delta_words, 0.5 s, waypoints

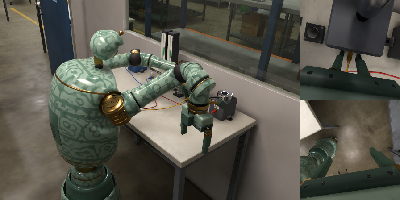R 160 581 769, 0 100 0, 48 0 -88, 110. L 252 815 1515, 29 93 23, 61 0 -79, 34. Base. Camera 875, 1 49 87, 100 -2 0

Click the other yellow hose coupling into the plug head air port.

R right 0 L left 31 up 56 near 24 B500500500
